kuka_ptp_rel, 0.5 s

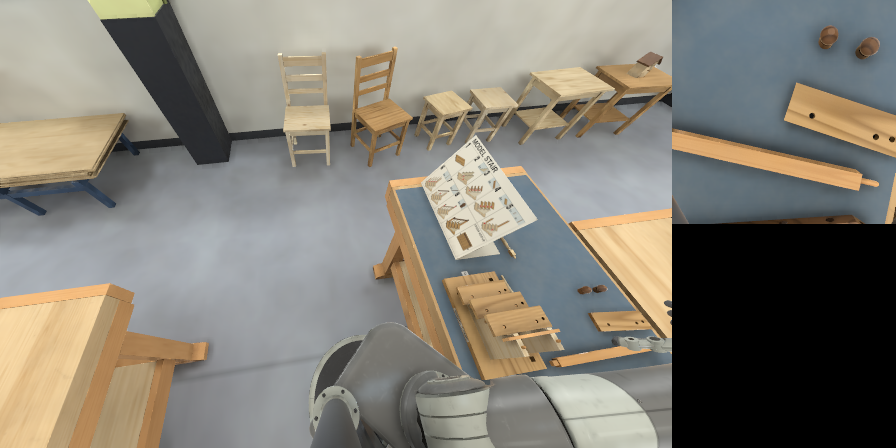R joints 44 70 -9 43 8 95 -53, 642 -438 135, 25 42 -87, 83 -55 -3, 152, tips 0 -119 157, 30 116 161, 0 116 161, -30 116 161. Torso joints 871. Base. Camera -5 199 867, 42 33 -84, 62 -78 0

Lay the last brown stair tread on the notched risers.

PTP_REL {A1 1.46, A2 -0.52, A3 -0.46, A4 5.63, A5 21.66, A6 -23.44, A7 28.70}
